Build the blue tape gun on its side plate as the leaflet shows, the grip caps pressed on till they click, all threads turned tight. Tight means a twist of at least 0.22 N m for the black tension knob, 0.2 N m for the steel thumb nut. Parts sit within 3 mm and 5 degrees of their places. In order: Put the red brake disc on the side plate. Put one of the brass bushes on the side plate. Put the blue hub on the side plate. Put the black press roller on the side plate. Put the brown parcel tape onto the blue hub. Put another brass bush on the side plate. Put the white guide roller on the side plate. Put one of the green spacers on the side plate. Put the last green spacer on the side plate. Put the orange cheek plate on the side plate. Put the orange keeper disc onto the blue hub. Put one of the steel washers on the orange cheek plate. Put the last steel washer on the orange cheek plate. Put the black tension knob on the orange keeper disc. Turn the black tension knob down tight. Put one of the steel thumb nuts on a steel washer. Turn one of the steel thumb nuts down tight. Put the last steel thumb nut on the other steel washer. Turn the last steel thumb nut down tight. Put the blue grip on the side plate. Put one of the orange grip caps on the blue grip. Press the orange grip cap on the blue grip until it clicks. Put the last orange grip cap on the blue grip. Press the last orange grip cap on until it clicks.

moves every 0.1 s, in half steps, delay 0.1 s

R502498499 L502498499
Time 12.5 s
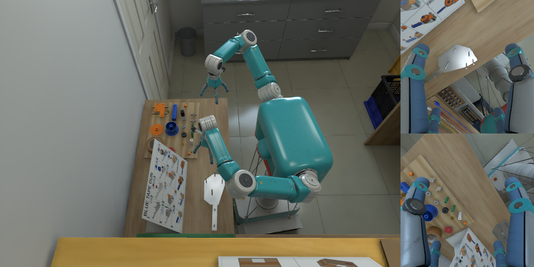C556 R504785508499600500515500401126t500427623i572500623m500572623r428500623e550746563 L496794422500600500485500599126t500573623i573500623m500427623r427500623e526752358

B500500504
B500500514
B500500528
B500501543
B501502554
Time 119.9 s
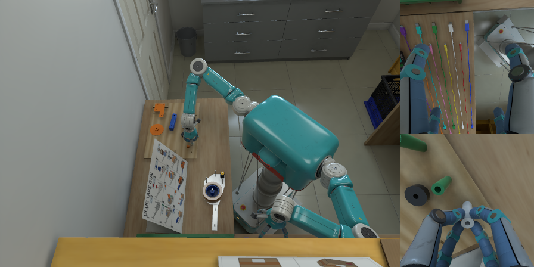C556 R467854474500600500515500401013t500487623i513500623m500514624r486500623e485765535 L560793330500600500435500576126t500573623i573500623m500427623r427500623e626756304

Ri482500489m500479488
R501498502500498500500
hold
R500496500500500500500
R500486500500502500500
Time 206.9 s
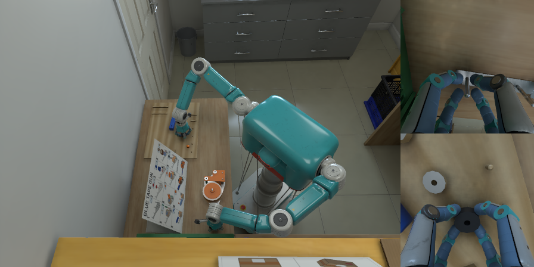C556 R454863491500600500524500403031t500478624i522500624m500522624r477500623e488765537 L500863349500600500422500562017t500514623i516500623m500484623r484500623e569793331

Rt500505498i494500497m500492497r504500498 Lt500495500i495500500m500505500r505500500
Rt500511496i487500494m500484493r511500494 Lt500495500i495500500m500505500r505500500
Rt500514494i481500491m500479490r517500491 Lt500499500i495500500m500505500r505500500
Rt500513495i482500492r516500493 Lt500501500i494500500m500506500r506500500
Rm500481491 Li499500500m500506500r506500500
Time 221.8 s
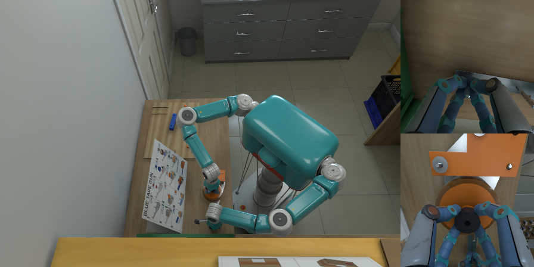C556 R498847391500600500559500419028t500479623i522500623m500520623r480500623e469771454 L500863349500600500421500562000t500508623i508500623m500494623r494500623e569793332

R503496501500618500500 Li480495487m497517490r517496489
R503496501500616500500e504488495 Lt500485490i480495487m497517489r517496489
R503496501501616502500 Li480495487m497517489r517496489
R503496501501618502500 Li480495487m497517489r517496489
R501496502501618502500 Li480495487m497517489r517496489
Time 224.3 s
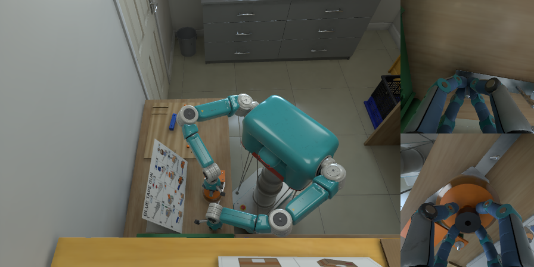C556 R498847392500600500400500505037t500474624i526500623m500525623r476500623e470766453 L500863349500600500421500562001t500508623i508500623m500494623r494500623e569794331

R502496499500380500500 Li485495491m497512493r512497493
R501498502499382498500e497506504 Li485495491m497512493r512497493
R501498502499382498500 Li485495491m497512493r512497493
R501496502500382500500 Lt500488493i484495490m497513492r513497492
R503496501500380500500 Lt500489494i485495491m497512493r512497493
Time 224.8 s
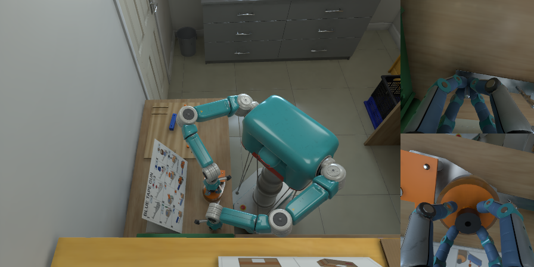C556 R498847392500600500451500413042t500472624i527500623m500528623r473500623e469768453 L500863349500600500421500562001t500508623i508500623m500494623r494500623e569794331

R503498501500380500500e498506501 Li485495491m497512493r512497493
R500498500500382500500 Li485495491m497512493r512497493
R500496500500382500500 Li485495491m497512493r512497493
R503498501501380497500 Li485495491m497512493r512497493
R503498501501378497500e498508501 Li485495491m497512493r512497493
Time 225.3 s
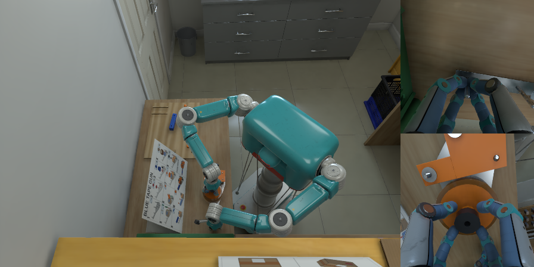C556 R498847391500600500556500417042t500472624i527500623m500528623r473500623e469770454 L500863349500600500421500562001t500508623i508500623m500494623r494500623e569794331

R501498502500380500500 Li485495491m497512493r512497493
R500496500498380501500e500500500 Lt500488493i484495490m497513492r513497492
R501498502499382498500 Lt500489493i485495491m497512493r512497493
R503496501499380498500 Li485495491m497512493r512497493
R501498502500380500500 Li485495491m497512493r512497493
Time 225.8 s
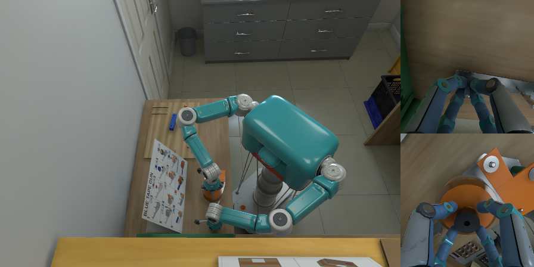C556 R498847391500600500599500515042t500472624i527500623m500528623r473500623e468772454 L500863349500600500421500562001t500508623i508500623m500494623r494500623e569793331

R501498502500380500500e500500500 Li485495491m497512493r512497493
R502498499500380500500 Lt500489494i485495491m497512493r512497493
R502496499499380498500 Lt500489493i484495490m497513492r513497492
R501498502499380498500 Lt500489494i485495491m497512493r512497493
R501496502500380500500e500500500 Li485495491m497512493r512497493
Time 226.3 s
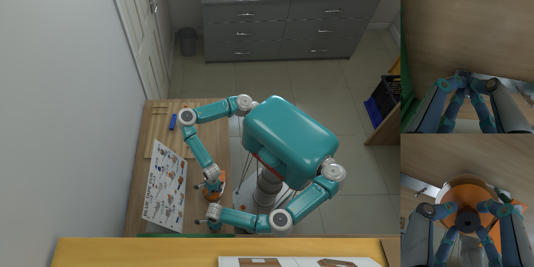C556 R498847391500600500531500595042t500472624i527500623m500528623r473500623e468774454 L500863349500600500421500562001t500508623i508500623m500494623r494500623e569794331

R501496502500410500500 Li485495491m497512493r512497493
R503496501500458500500 Li485495491m497512493r512497493
R501498502 Li485495491m497512493r512497493
Li485495491m497512493r512497493
Rt500502500i499500500m500498500r501500500 Li485495491m497512493r512497493
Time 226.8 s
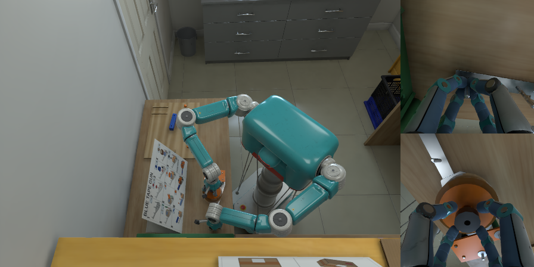C556 R498847392500600500468500595042t500472624i527500623m500528623r473500623e468774454 L500863349500600500421500562001t500508623i508500623m500494623r494500623e569794331

R501498502500502500500t500506500i494500500m500494500r506500500 Li485495491m497512493r512497493
R501496502500506500500 Li485495491m497512493r512497493
R500496500500514500500t500506500i494500500m500494500r506500500 Li485495491m497512493r512497493
R502496499500526500500t500501500i499500500m500494500r506500500 Li485495491m497512493r512497493
R503498501500554500500t500503499i497500499m500498499r502500499 Li485495491m497512493r512497493
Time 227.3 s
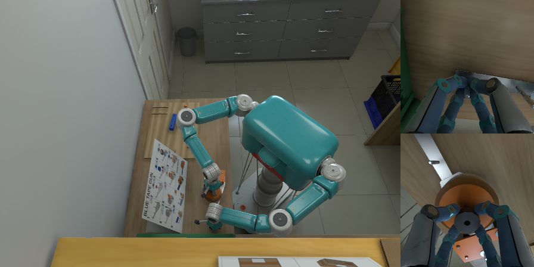C556 R498847391500600500476500597032t500477624i523500624m500523624r477500624e468774454 L500863349500600500421500562001t500508623i508500623m500494623r494500623e569794331

R501498502500588500500t500507497i491500496m500491496r508500496 Li485495491m497512493r512497493
R501498502501610502500t500511495i484500493m500486493r513500493e500496500 Li485495491m497512493r512497493
R501498502501618502500t500513494i481500491m500483491r517500492 Li485495491m497512493r512497493
R501496502499618503500i483500492m500484492e502490499 Li485495491m497512493r512497493
R501496502499618503500r516500493 Li485495491m497512493r512497493
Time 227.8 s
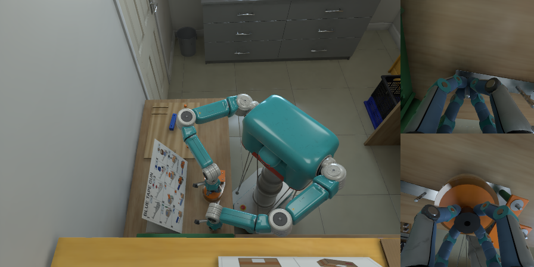C556 R498847391500600500560500580028t500479623i521500623m500520623r480500623e468774454 L500863349500600500421500562001t500508623i508500623m500494623r494500623e569793332

R501496502501618502500 Lt500488493i484495490m497513492r512497493
R501496502500618500500e502492499 Lt500487492i482495489m497515491r514497491
R501496502500618500500 Lt500485491i480495488m497516490r516497490
R501496502501618502500 Lt500485490i480495487m497517489r517497489
R501496502501618502500e503492496 Li480495486m497517489r517497489
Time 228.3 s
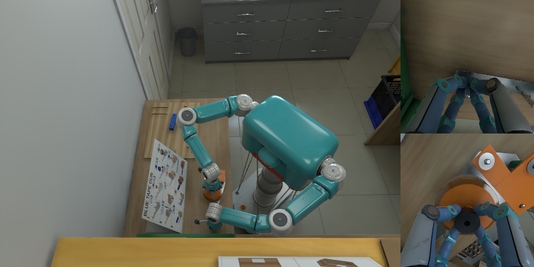C556 R498847391500600500599500484028t500479623i521500623m500520623r480500623e468772454 L500863349500600500421500562000t500508623i508500623m500494623r494500623e569794331

R501496502501618502500 Li480495486m497517489r517497489
R501496502500618500500 Li480495487m497517489r517497490
R501496502500618500500e502492499 Li480495487m497517489r517497489
R501496502501616502500 Li480495487m497517489r517496489
R503496501501618502500 Li480495487m497517489r517496489
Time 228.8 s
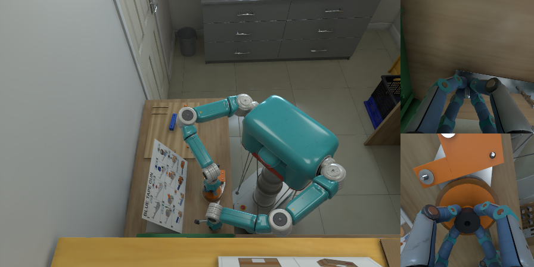C556 R497847391500600500531500405028t500479623i521500623m500520623r480500623e469770454 L500863349500600500421500562000t500508623i508500623m500494623r494500623e569794331

R503496501499618503500e502492499 Li480495487m497517489r517496489
R501496502499618503500 Li480495487m497517489r517496489
R501496502500618500500e504486498 Li480495487m497517489r517496489
R501496502500618500500 Li480495487m497517489r517496489
R501496502501618502500 Lt500487492i483494489m497515491r514496491
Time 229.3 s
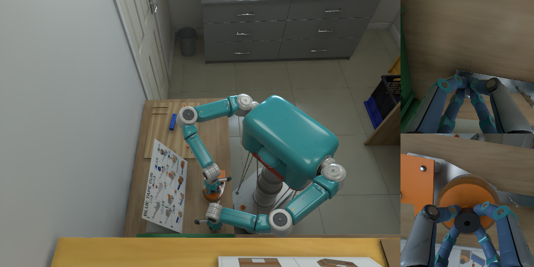C556 R498847391500600500430500429028t500479623i521500623m500520623r480500623e469768453 L500863349500600500421500562000t500508623i508500623m500494623r494500623e569794331

R503496501501618502500 Lt500489494i486495492m497512493r512497493
R501496502500618500500e504488498 Li486495492m497512493r512497493
R501496502498618501500 Lt500489493i484495490m497513492r513497492
R501496502499618503500 Lt500488493i484495490m497513492r512497492
R501496502501616502500e506486495 Lt500489494i485495491m497512493r511497493
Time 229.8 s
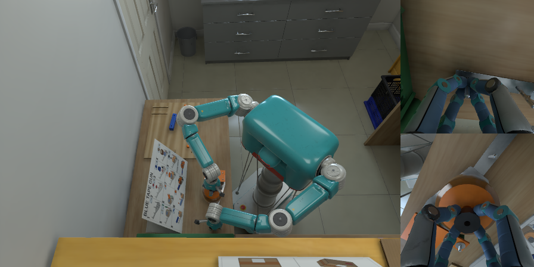C556 R498847391500600500405500530028t500479623i521500623m500520623r480500623e470765452 L500863349500600500421500562001t500508623i508500623m500494623r494500623e569793331

R501496502500588500500 Li485495491m497512493r511497493
R501496502500540500500 Lt500488493i484495491m497513492r512497493
Lt500489493i485495491m497512492r512497493
Li485495491m497512492r512497493
Li485495491m497512493r512497493
Li485495491m497512493r512497493
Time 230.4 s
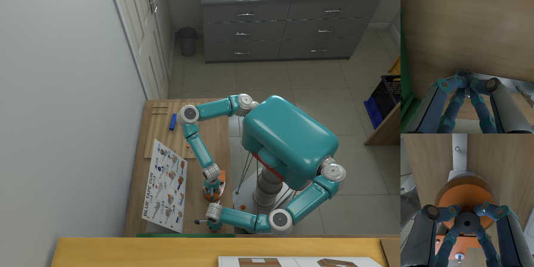C556 R498847392500600500431500572028t500479623i521500623m500520623r480500623e471764452 L500864349500600500421500562001t500508623i508500623m500494622r494500623e569794331

Lt500489494i485495491m497512493r512497493
R503494501 Li485495491m497512493r512497493
Li485495491m497512493r512497493
Li485495491m497512493r512497493
Li485495491m497512493r512497493
Li485495491m497512493r511497493
Rt500508496i488500495m501489495r511500495 Li485495491m497512493r511497493
R501494502500494500500t500502499i496500499m500497499r503500499 Li485495491m497512493r512497493
R501494502500478500500t500499500i501500500m500501500r499500500 Li485495491m497512493r512497494
R501494502500438500500t500498500i502500500m500502500r498500500 Li485495491m497512493r511497494
R501496502500402500500t500497500i503500500m500503500r497500500 Li485495491m497512493r512497493
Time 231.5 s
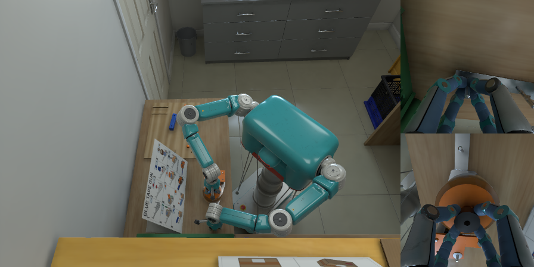C556 R498847392500600500426500567030t500477623i522500623m500521623r479500623e471764452 L500863349500600500421500562001t500508623i508500623m500494623r494500623e569794331

R503498501499384498500t500496500i504500500m500504500r496500500e496512502 Li485495491m497512493r512497493
R501498502499380498500 Li485495491m497512493r512497493
R502496499500380500500r497500500 Li485495491m497512493r512497493
R501498502500380500500m500502500e498506501 Li485495491m497512493r512497493
R501498502502380499500 Li485495491m497512493r512497493
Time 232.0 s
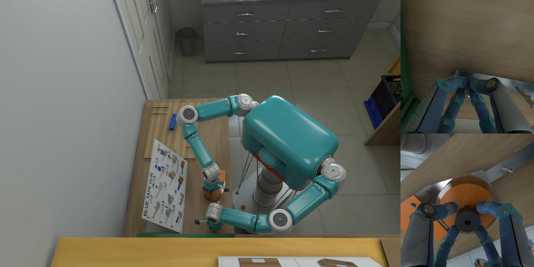C556 R498847391500600500404500472039t500473623i527500623m500526623r474500623e470767453 L500863349500600500421500562001t500508623i508500623m500494623r494500623e569794331

R501496502499380498500 Li485495491m497512493r512497493
R503498501499380498500 Li485495491m497512493r512497493
R501498502500380500500e498508501 Li485495491m497512493r512497493
R502498499500382500500 Li485495491m497512493r512497493
R502496499500380500500 Li485495491m497512493r512497493
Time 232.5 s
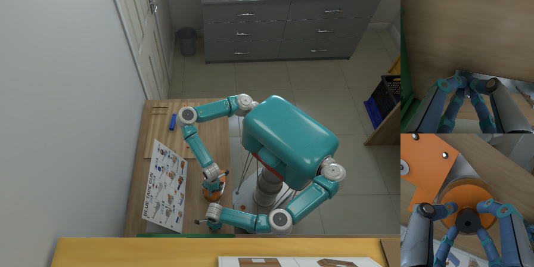C556 R498847392500600500483500401041t500473623i527500623m500527623r473500623e469769454 L500864349500600500421500562001t500508623i508500623m500494623r494500623e569794331

R501498502500380500500e498508501 Li485495491m497512493r512497493
R501498502499382498500 Li485495491m497512493r512497493
R503498501501382497500e501504497 Li485495491m497512493r512497493
R501496502500380500500 Li485495491m497512493r512497493
R501496502500380500500 Lt500488493i484495490m497513492r513497492
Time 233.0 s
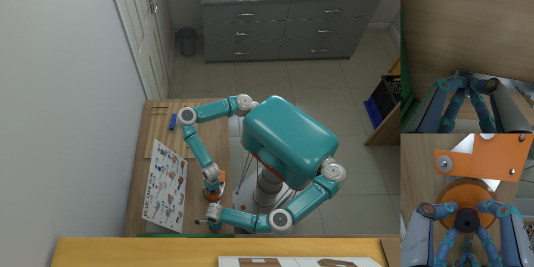C556 R498847392500600500581500441041t500473623i527500623m500527623r473500623e468771454 L500864349500600500421500562001t500508623i508500623m500494623r494500623e569794331

R501498502500380500500e498506501 Lt500487492i482495489m497515491r514497491
R502498499499380498500 Lt500489494i485495491m498512493r512497493
R502496499499382498500 Li485495491m498512493r511497493
R501498502500380500500e501504497 Li485495491m498512493r511497493
R501498502500380500500 Li485495491m498512493r511497493
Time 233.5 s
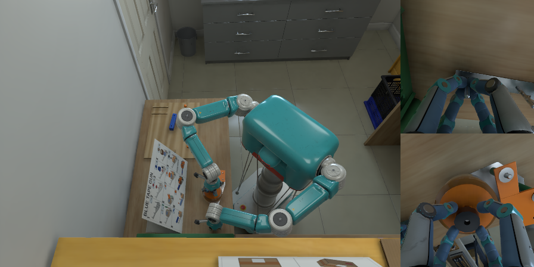C556 R498847391500600500589500546041t500473623i527500623m500527623r473500623e468773454 L500864349500600500421500562001t500508623i508500623m500494623r494500623e569793332

R503496501499382498500 Li485495491m498512493r511497493
R501498502499380498500 Li485495491m498512493r511497493
R501496502500380500500e500500500 Li485495491m498512493r511497494
R501498502500392500500 Li485495491m498512493r511497494
R503498501500434500500 Li485495491m498512493r511497494
